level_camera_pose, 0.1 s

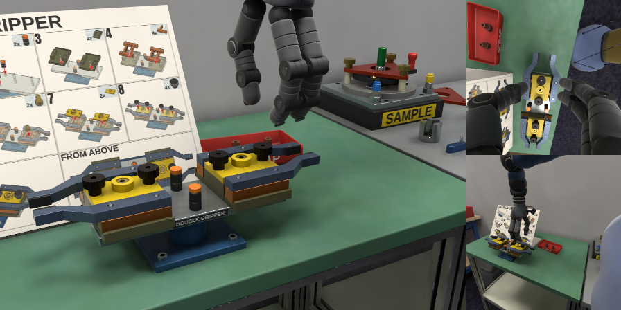R 46 184 642, 0 100 1, 52 1 -85, 58, tips 0 -41 177, 15 39 178, -15 39 178. Camera 362, 0 38 93, 100 0 0
R512546411500600501552501415058t500500500i500500500m500500500

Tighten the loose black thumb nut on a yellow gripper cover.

R516537406500600501562501421060t500499500i500501500m500501500
